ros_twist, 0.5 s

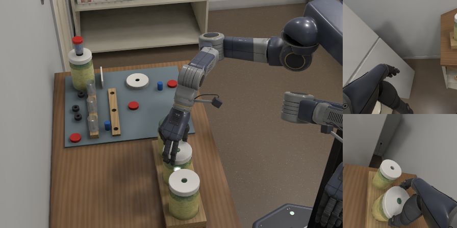R 559 -197 1027, 0 0 -100, 87 49 0, 83, tips 14 -2 125, 24 96 126, 6 96 125, -9 40 58, -21 40 53. L 355 237 1084, 0 0 -100, -94 -34 0, 96, tips 15 12 123, 21 -106 124, 4 -106 125, -13 -107 122, -28 -104 102. Base. Camera 1147 697 2158, -39 -62 -67, -84 54 0

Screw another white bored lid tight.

right_twist: {linear: {x: 0.001, y: -0.001, z: -0.007}, angular: {x: 0.00, y: 0.00, z: -1.76}}
right_gripper: {position: 0.068}
right_thumb: {thumb_x: 0.002, thumb_y: 0.000, thumb_z: -0.002}
right_index: {index_x: 0.000, index_y: 0.000, index_z: 0.000}
right_middle: {middle_x: 0.000, middle_y: 0.000, middle_z: 0.000}
right_ring: {ring_x: -0.002, ring_y: 0.001, ring_z: -0.001}
right_little: {little_x: -0.001, little_y: 0.003, little_z: -0.004}
left_twist: {linear: {x: 0.000, y: 0.000, z: 0.000}, angular: {x: 0.00, y: 0.00, z: 0.00}}
left_gripper: {position: 0.096}
left_thumb: {thumb_x: 0.000, thumb_y: 0.000, thumb_z: 0.000}
left_index: {index_x: 0.000, index_y: 0.000, index_z: 0.000}
left_middle: {middle_x: 0.000, middle_y: 0.000, middle_z: 0.000}
left_ring: {ring_x: 0.000, ring_y: 0.000, ring_z: 0.000}
left_little: {little_x: 0.000, little_y: 0.000, little_z: 0.000}
cmd_vel: {linear: {x: 0.000, y: 0.000}, angular: {z: 0.000}}
